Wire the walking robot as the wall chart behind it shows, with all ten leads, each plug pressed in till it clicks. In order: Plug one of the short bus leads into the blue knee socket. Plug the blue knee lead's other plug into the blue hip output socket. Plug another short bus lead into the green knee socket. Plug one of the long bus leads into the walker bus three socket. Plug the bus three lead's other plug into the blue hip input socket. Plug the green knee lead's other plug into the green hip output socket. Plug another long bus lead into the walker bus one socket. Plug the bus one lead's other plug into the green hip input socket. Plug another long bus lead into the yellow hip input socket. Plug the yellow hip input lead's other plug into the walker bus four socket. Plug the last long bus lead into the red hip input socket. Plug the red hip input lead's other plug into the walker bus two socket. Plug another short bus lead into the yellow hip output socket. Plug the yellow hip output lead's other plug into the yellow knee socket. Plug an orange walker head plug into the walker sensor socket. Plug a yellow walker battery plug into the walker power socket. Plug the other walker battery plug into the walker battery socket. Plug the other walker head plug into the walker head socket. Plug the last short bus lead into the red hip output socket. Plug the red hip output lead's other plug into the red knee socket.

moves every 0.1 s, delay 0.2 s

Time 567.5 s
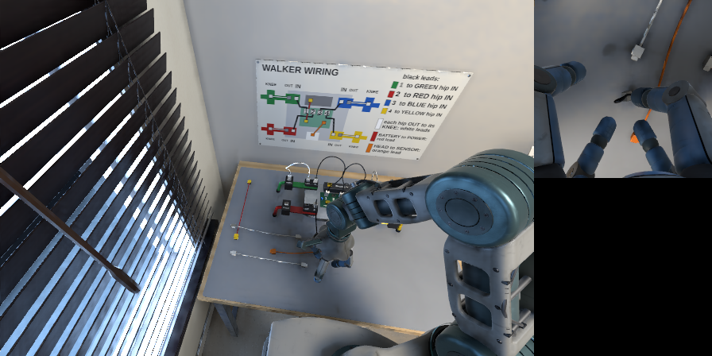C549 R545689330500600500553500585084t500429658i524500658m500532658r476500658e565564295

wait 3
R500492501501506501500
R500484502501512501500
R500477502500518500500
R499476503500524500500
R499484503500531500500
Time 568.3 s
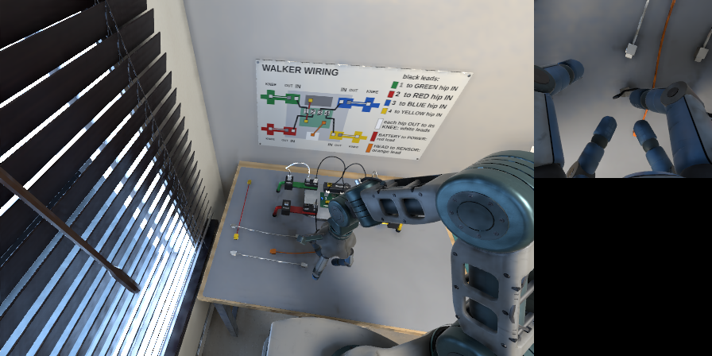C549 R545682331500600501569500573084t500429658i524500658m500532658r476500658e568562291

R500494501500536500500e502500493
R500499500499538500500e501502495
R500499500500538500500
R500500500500538500500
R500500500500538501500
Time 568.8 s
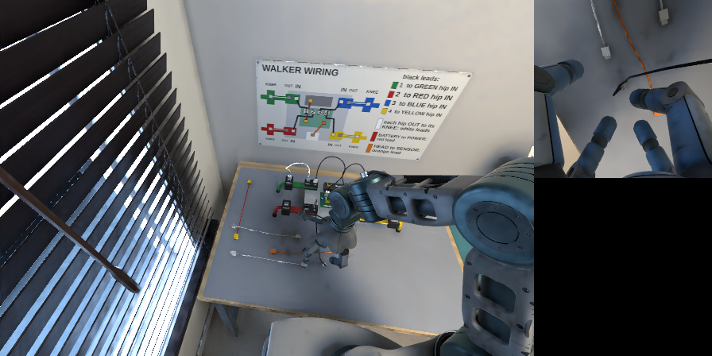C549 R545679332500600501599500514084t500429658i524500658m500532658r476500658e569561288

R500500500500538501500
R500500500500539500500
R500500500500539500500
R500500500500538500500
R501503500500535501500
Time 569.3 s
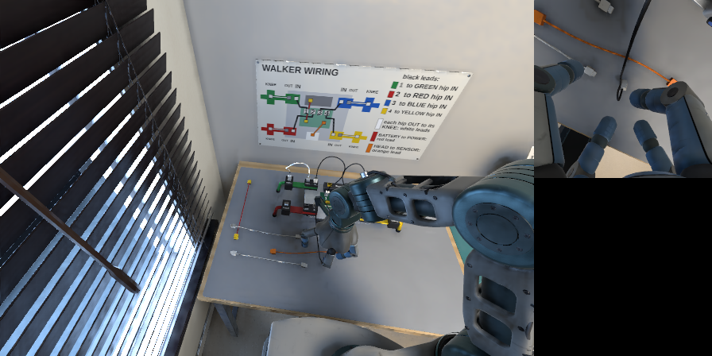C549 R545679332500600501583501445084t500429658i524500658m500532658r476500658e569562287

R501507500500530501500e499506500
R502516499500519500500
R503525499500509500500
R503529500
R503526500
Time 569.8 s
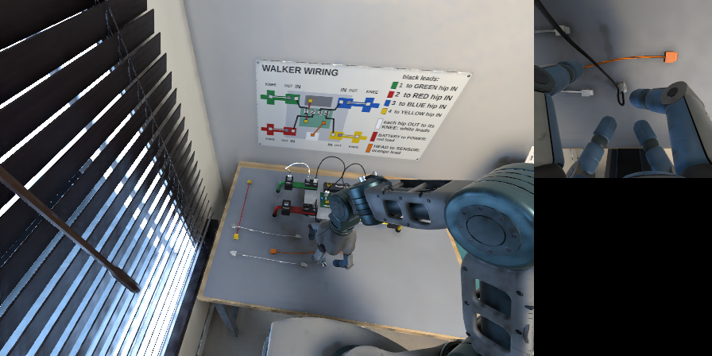C549 R546687331500600500557501418084t500429658i524500658m500532658r476500658e567565290

R503515499
hold
hold
hold
R497509499500500499500e495508501
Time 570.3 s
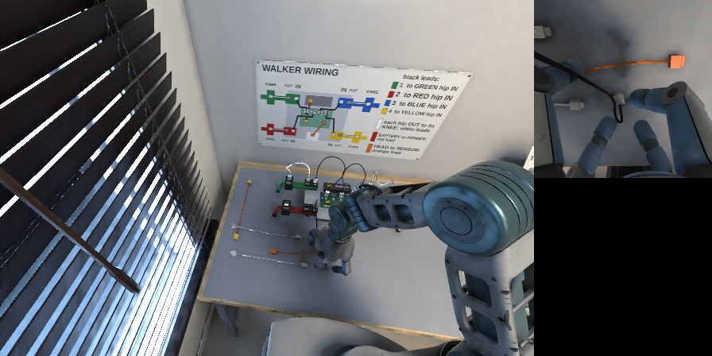C549 R547693331499600501557501418084t500429658i524500658m500532658r476500658e566568294

R495517498499500499500e492517503
R496518499e494516503
R498515500
R500509500
hold
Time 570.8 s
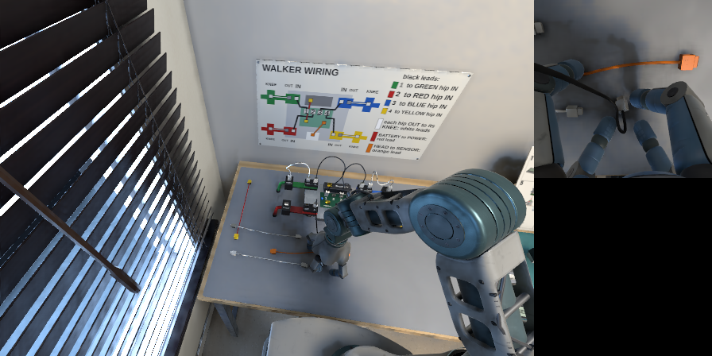C549 R545700331500600500557499418084t500429658i524500658m500532658r476500658e563574296

hold
hold
Ri494500501r506500501
hold
Ri494500501r506500501
Ri494500500r506500500
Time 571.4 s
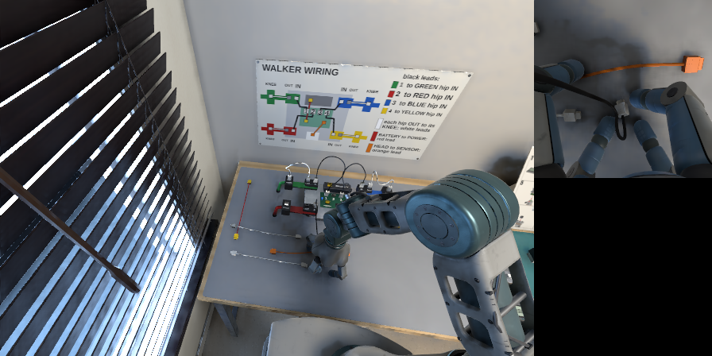C549 R546700331500600500557500418084t500429658i520500658m500532658r479500658e563574296

Ri494500500r506500500
R500500500i493500499r506500500
Ri492500499r507500500
Ri492500498r507500499
Ri490500497r510500497
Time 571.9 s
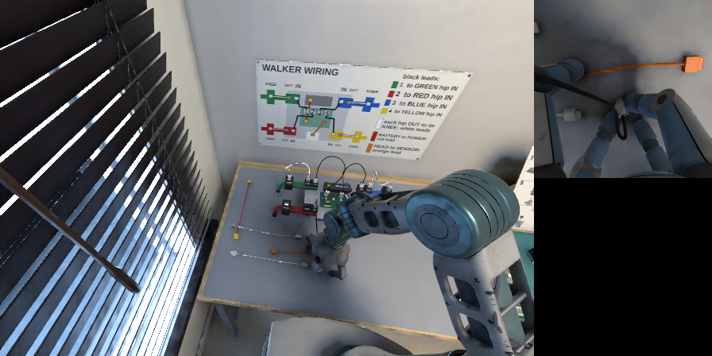C549 R545700331500600500557500418084t500429658i515500660m500532658r485500660e563574296

Ri487500494r513500494
Ri486500493r514500493
hold
Ri486500493r514500493
R501497501500499500500
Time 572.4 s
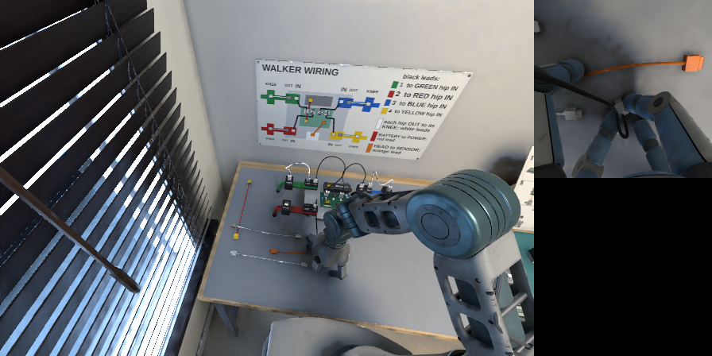C549 R545700331500600500557500418084t500429658i514500660m500532658r486500660e563574296

R501492501501498500500
R501488499501498500500
R503487498500497500500
R506485498499496500500
R509482497500496500500
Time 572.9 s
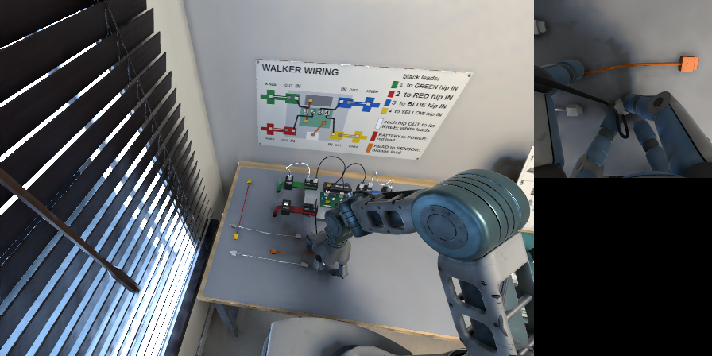C549 R546696331500600501559501419084t500429658i514500660m500532658r486500660e565571293

R510482496500496500500
R508484496500496500500
R505490498
hold
hold
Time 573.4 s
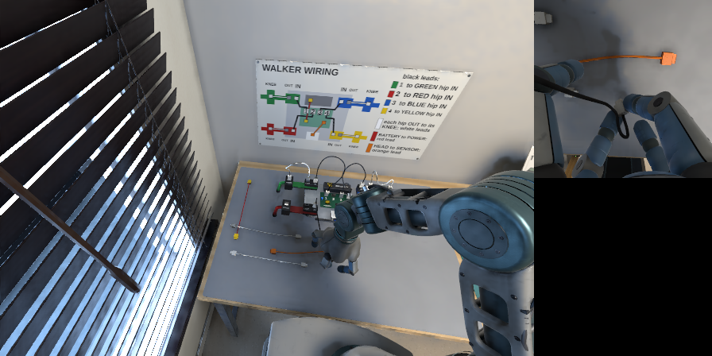C549 R550687329500600501565501424084t500429658i514500660m500532658r486500660e569566287

hold
R510496500499498499500
R520490499499495499500
R527487499500494500500
R529486498500494500500
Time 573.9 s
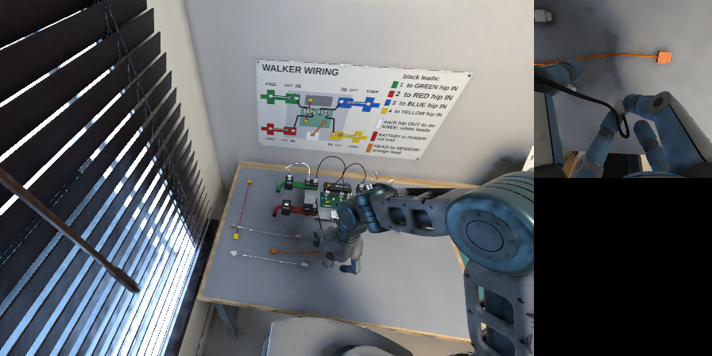C549 R554685329501600500568499426084t500429658i514500660m500532658r486500660e571565286

R530486499500494500500
R530486498499494500500
R530486497500494500500
R528487496500494500500
R522491495500496499500
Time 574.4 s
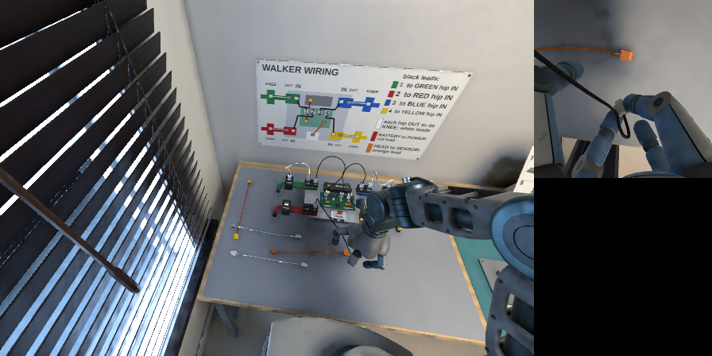C549 R570678328500600500576500434084t500429658i514500660m500532658r486500660e580561278

R515495494499498499500
R511497494
R509498493500499500500
R508499493
R507499492
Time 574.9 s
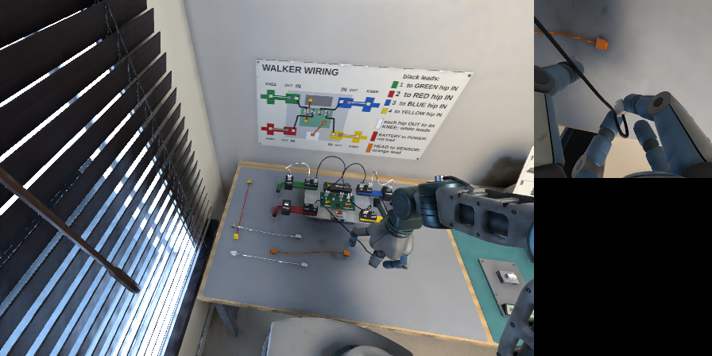C549 R579675324500600500579500438084t500429658i514500660m500532658r486500660e583559274

R507499492
R507500492
R507500491
R507500492
R504500495
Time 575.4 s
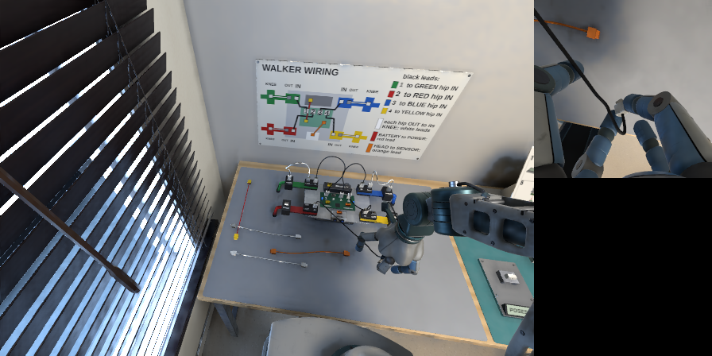C549 R582675321500600500579500438084t500429658i514500660m500532658r486500660e584558270

hold
hold
hold
R503500497
R505500494
